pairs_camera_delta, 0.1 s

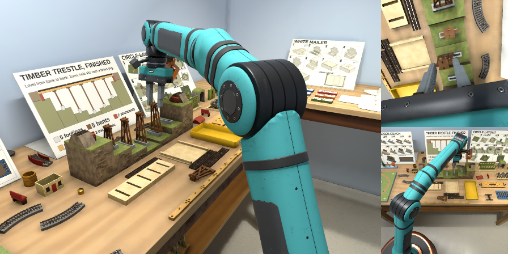R -122 -83 973, -6 96 28, -85 -20 49, 33. Base. Camera 445, -1 -92 -38

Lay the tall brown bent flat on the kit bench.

position x=+15 y=+18 z=-52 rotation rx=+8.6 ry=+1.1 rz=-5.4 grip=-4 | base forward=+0 left=+0 turn_left=+0.0
